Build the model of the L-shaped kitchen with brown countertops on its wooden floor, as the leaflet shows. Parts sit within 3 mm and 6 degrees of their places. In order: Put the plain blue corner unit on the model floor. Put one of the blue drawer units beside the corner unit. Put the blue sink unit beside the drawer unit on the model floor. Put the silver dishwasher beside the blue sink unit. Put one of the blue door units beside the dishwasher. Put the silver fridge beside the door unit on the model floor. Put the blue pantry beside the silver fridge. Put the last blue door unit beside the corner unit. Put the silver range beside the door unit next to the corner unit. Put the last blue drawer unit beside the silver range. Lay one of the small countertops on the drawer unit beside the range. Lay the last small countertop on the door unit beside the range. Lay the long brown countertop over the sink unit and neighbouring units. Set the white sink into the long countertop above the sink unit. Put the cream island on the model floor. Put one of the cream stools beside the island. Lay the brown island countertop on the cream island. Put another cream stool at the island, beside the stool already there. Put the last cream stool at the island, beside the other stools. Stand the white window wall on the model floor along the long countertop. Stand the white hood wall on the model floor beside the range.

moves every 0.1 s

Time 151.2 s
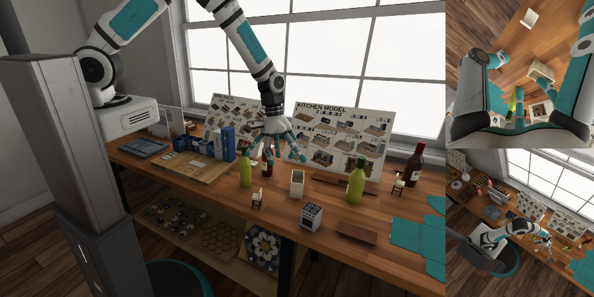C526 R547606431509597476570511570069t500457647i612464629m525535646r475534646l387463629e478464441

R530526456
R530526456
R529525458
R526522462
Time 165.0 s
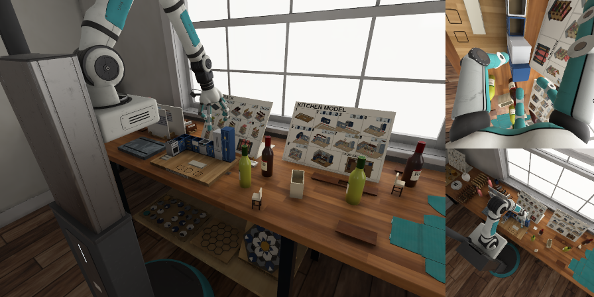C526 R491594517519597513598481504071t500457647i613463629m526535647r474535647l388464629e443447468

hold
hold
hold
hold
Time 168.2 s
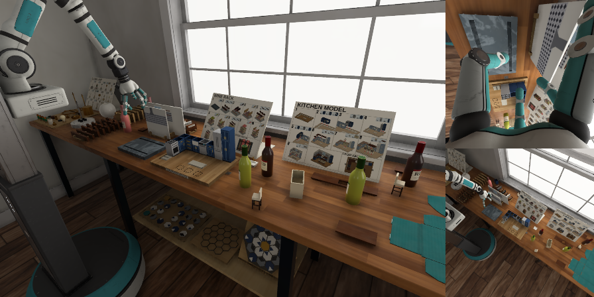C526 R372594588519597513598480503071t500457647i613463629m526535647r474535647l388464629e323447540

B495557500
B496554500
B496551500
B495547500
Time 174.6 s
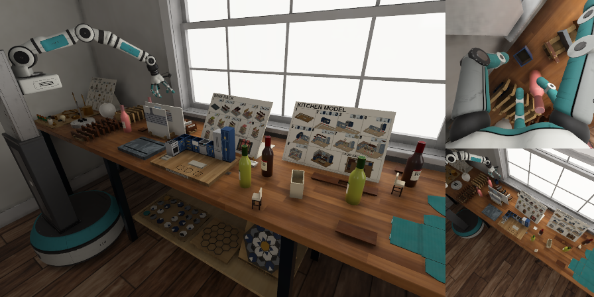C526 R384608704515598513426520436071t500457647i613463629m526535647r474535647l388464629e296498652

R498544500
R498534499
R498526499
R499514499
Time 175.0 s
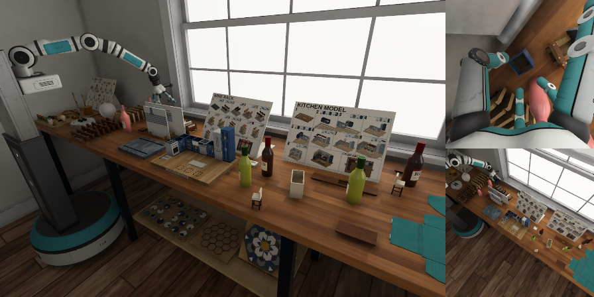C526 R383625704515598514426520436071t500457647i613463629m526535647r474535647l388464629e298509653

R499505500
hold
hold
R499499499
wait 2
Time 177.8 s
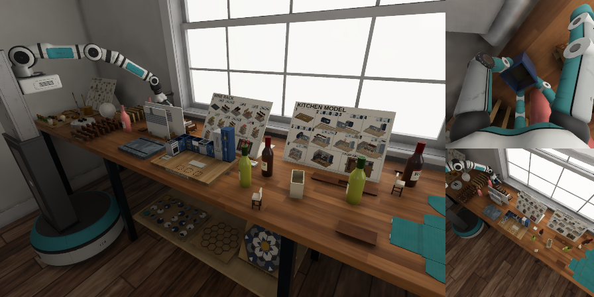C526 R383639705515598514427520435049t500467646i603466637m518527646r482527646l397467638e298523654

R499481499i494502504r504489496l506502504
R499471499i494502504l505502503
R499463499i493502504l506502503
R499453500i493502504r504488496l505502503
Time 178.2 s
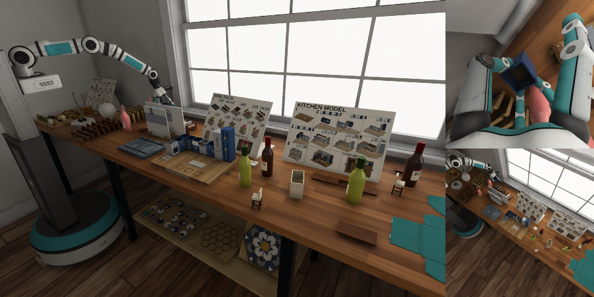C526 R383626705516598514427521435049t500467646i595469642m518527646r482527646l405469642e298512654

R499447499i494502503r503488496l505501503
R500447495499499500500i495502502l505501502
R501452489499498501500t500513495m498489496l503501501
R503459478500497501500
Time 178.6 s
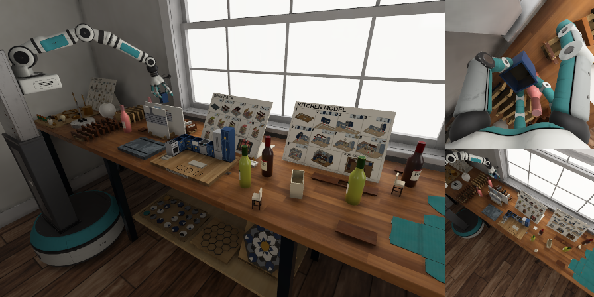C526 R384605702515598514428520433049t500467646i589471645m518527646r482527646l410471645e295496651

R505466467500497501500l501501501
R508471454499496501500
R509475446499494501500
R509477441499494501500
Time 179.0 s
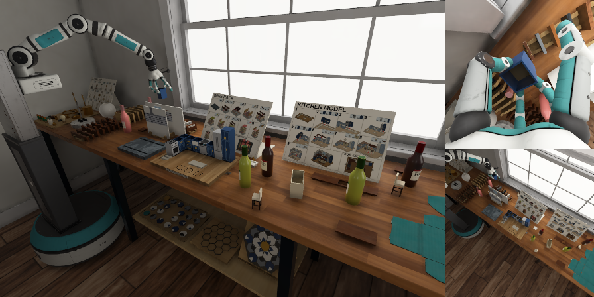C526 R387593681513598514433519428049t500467646i589471645m518526646r482527646l411471645e295484641

R509477441499494501500
R509477442499494501500m499490497r502488496
R509478444499494501500
R508480450499495500500
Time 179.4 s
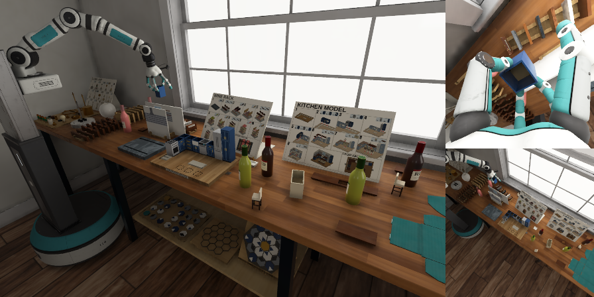C526 R391584657511598514440518422049t500467646i589471645m519526646r482527646l411471646e295477629

R507483458500497500500
R504487468500498501500
R503489476
R501493487499499500500m499489497r501487496
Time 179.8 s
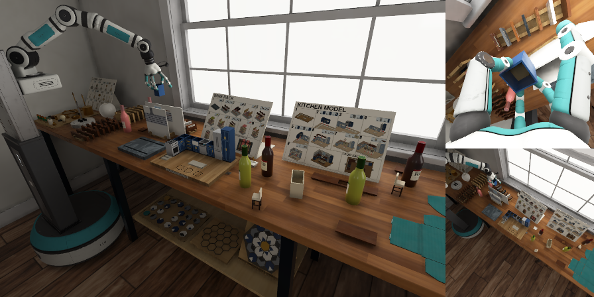C526 R393579644510598515442518421049t500467646i589471645m519526646r482527646l411471646e295475622

R499497496
hold
hold
hold
B497496500
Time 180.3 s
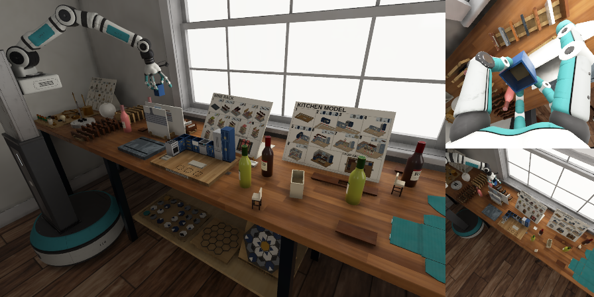C526 R393579644510599514442517420049t500467646i589471645m518526646r481526646l411471646e295474622

Rm501489497 B492488500
B486479500
B482472500
B478466500
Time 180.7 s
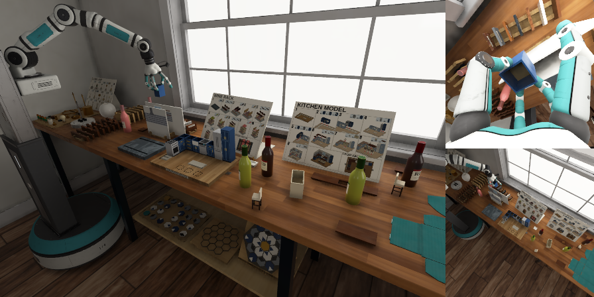C526 R396579635510599514442517420049t500466647i589471645m519526646r481526646l411471646e298474613

B474461500
B472458499
B472457499
B473459500
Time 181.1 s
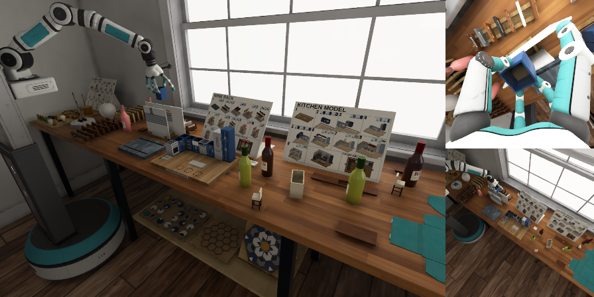C526 R404579615510598514442517421049t500466647i589471645m519526646r481526646l411471646e306474593

Rt500515494r500488496 B474462500
B477466500
B482471500
B487479500
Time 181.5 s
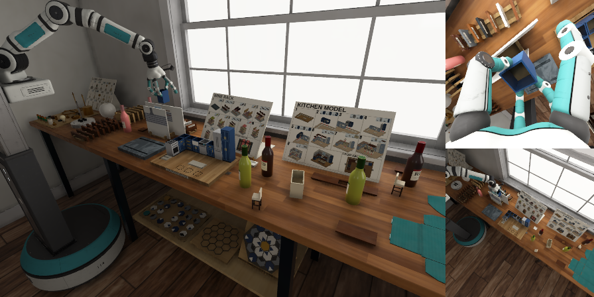C526 R410579598510598514442517421049t500466647i589471645m519526646r481526646l411471646e312474577

B492488499
B496494499
B495492500
B490483501
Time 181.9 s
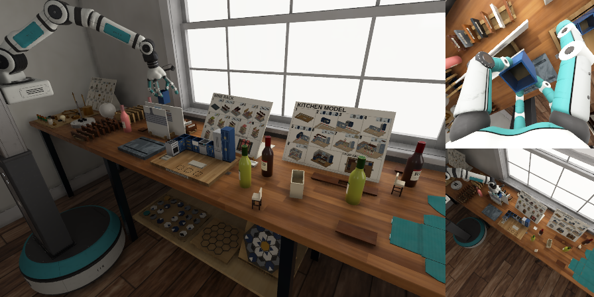C526 R412579594510599514442517420049t500466647i589471645m519526646r481526646l411471646e314474572

B484473500
Rm502489497r499488496 B479465500
B477462500
B478463500
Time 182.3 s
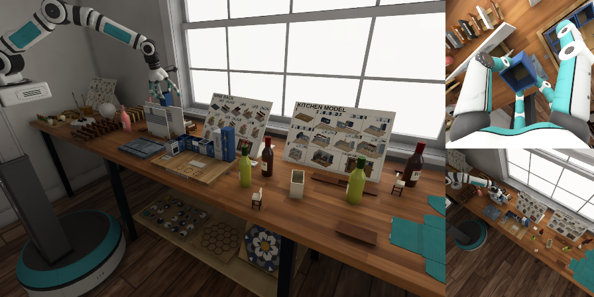C526 R418579579510598514442517421049t500466647i589471645m519526646r481526646l411471646e320474557

B481467500
B485475501
B492486500
hold
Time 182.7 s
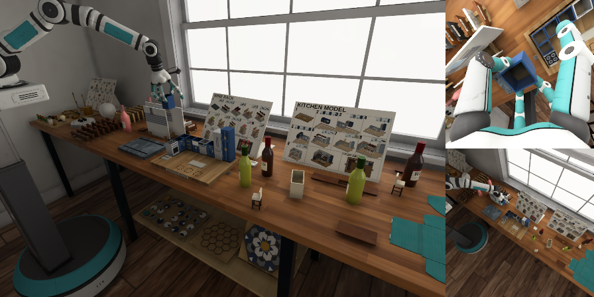C526 R424579567510598514442517421049t500466647i589471645m519526646r481526646l411471646e325474546

hold
hold
hold
hold
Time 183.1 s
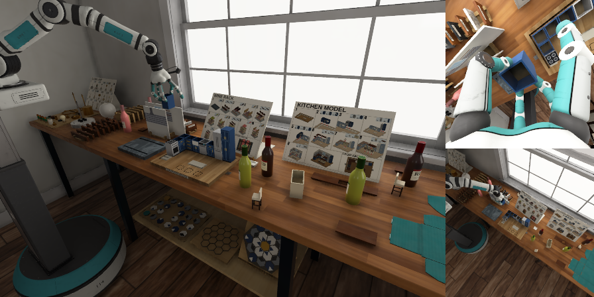C526 R423579568510599514442517420049t500466647i589471645m519526646r481526646l411471646e325474546

hold
hold
hold
R500504490
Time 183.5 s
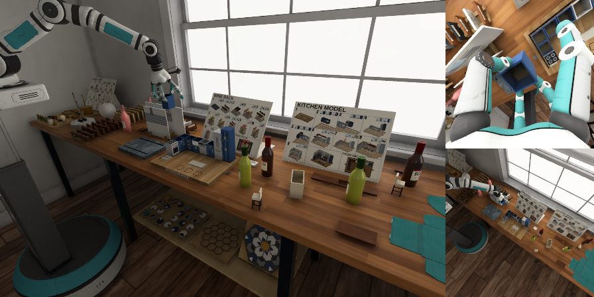C526 R424579568510599514442517421049t500466647i589471645m519526646r481526646l411471646e325474545

R503510478m503490497r498488496
R505516466
R506520460
R507524453
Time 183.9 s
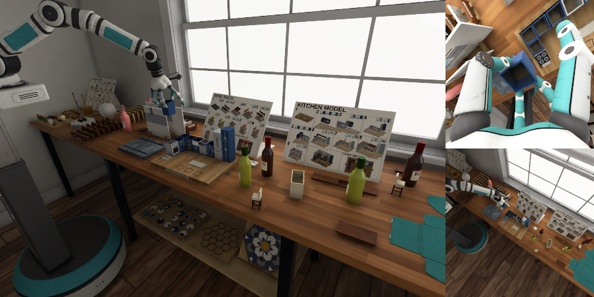C526 R426586555510598514442517421049t500466647i589471645m520526646r481526646l411471646e328478540

R508526448
R509528445
R509528445
R508528445
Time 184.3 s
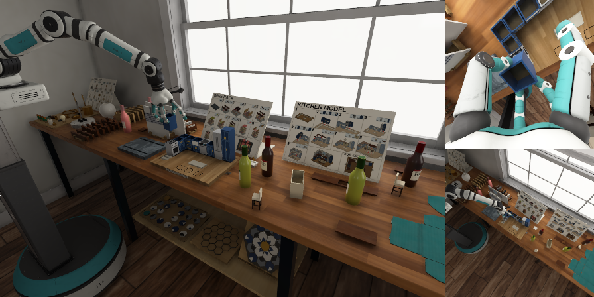C526 R430598532509599514442517420049t500466647i589471645m520526646r481526646l411471646e333489529

R508529446
R507534451
R506540459
R504544474
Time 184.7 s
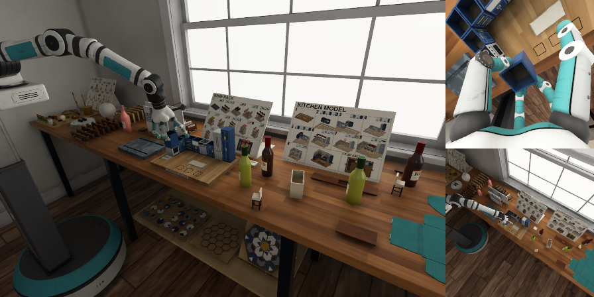C526 R433614511509598514442517421049t500466647i589471645m520526646r481526646l411471646e337507519

R501543487
R499535496
R499526499
R499514500
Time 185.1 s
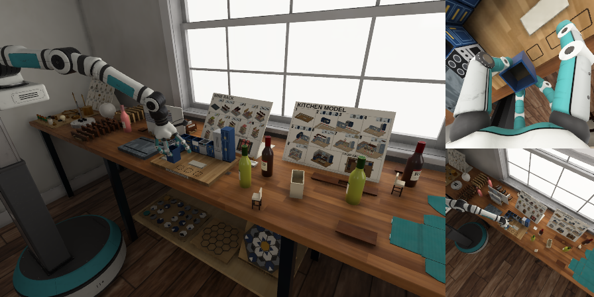C526 R434629507510599514442517421049t500466647i589471645m520526646r481526646l411471646e338523517

R499506500
R499500500
hold
hold
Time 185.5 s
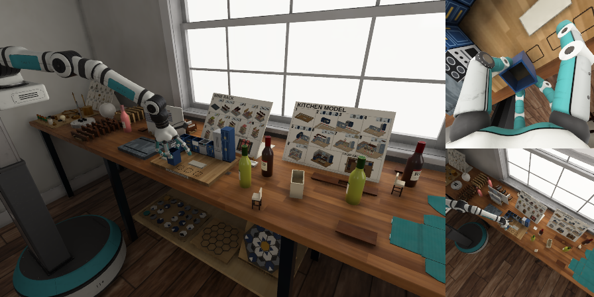C526 R434631507510599514442517421049t500466647i589471645m520526646r481526646l411471646e338525517

hold
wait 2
R498498501
hold
hold
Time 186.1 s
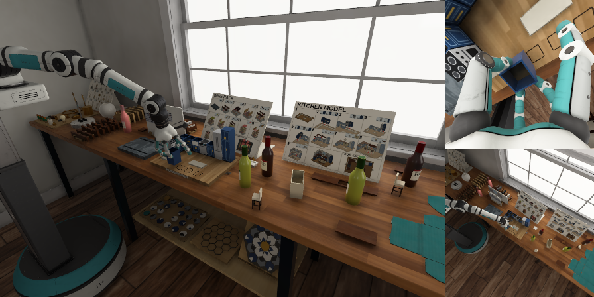C526 R434631508510599514442517421049t500466647i589471645m520526646r481526646l411471646e338525517

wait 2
R498501500
R498503500499499499500
R498504500
R499504500
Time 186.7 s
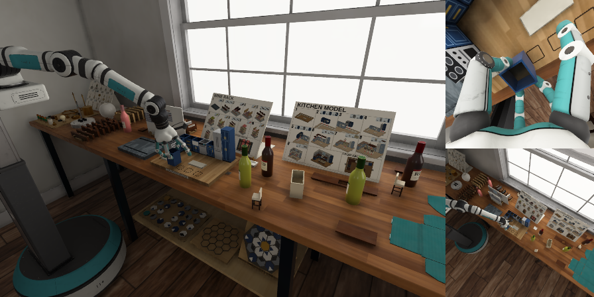C526 R434633508511599513443517420049t500466647i589471645m520526646r481526646l411471646e338525517

R498505500499500500500
R498504500
R498504500
hold
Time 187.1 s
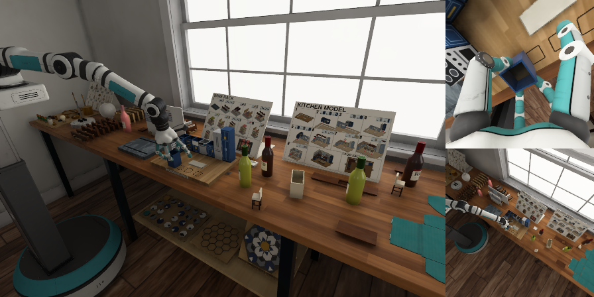C526 R434635508511599512443516420049t500466647i589471645m520526646r481526646l411471646e338527518

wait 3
Rm500492498r500490498
Rt500507497m501495499r500495499
Rt500499500m501500500r500499500
Rr499500500
Rm501501500r499501500
Rt500500499m501501500
Rt500499500i503499499m502502500r498502500l497499499
Rt500496500m503504500r496504500
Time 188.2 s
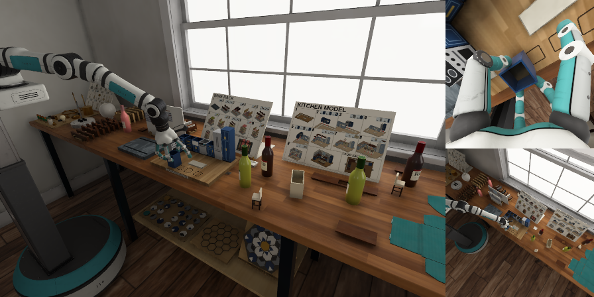C526 R434635508510599512443516420055t500463647i590471644m521528646r479528646l409471645e338528518

Rt500496500l498499499
Rt500498500i507498496r498502500l494498496
Ri513496492m500501500r500501500l490496494
R499494500t500498500i513496492m501503500r499503500l488496492
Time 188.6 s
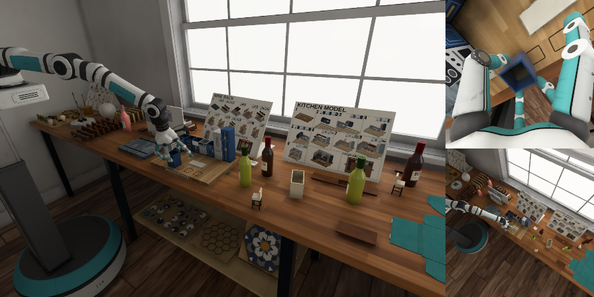C526 R434635508510599512443516420062t500460647i600468639m523531646r477531646l400468640e338528518

R499488500i511496492l489496492
R498483501500499500500i509497493
R496481502499497500500i507498494l494498495
R494481504497493500500t500499500m501502500r499501500
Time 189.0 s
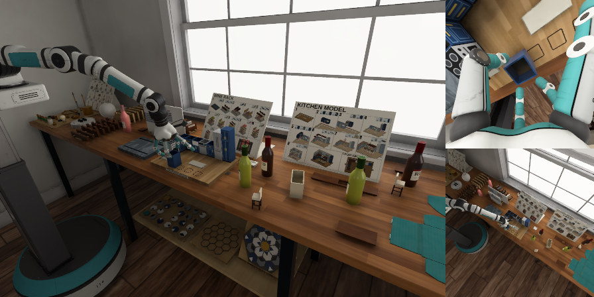C526 R433629508510599512445515418067t500458647i611464631m524533646r476534647l393465634e338521518

R492483505495487501500i502499498r499501500l496499497
R489485507493481503500t500499500r499501500l496499497
R486486510492476504500l496499496
R483488513491471505500l497499497
